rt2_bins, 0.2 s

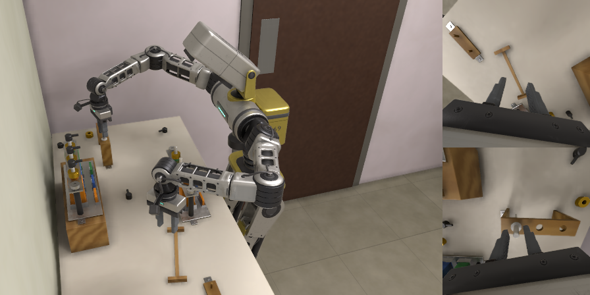R 524 -291 998, 0 0 -100, 27 -96 0, 30. L 402 345 1023, 0 0 -100, 66 -75 0, 42. Base. Camera 600 1325 1983, -29 -78 -56, -95 33 3

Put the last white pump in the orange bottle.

0 128 128 119 128 128 128 186 128 128 128 128 128 128 157 128 128 128
